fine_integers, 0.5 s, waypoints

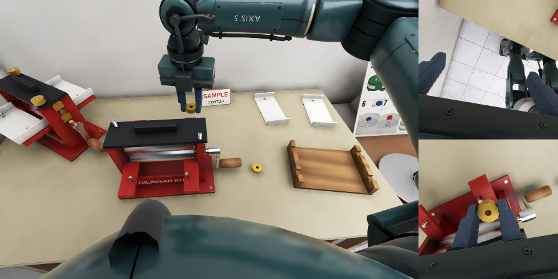R 485 -74 175, 1 -1 -100, -38 -93 0, 26. L 299 387 377, 0 0 -100, 0 -100 0, 110. Base. Head -15 50. Camera 104 -20 501, 62 -16 -76, -25 -97 0
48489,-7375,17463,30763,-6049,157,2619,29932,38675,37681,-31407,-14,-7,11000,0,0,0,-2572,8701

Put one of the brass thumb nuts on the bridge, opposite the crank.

47480,6125,22855,31224,2494,268,0,29931,38685,37700,-31421,-14,-8,11000,6,19,11,-2575,8701
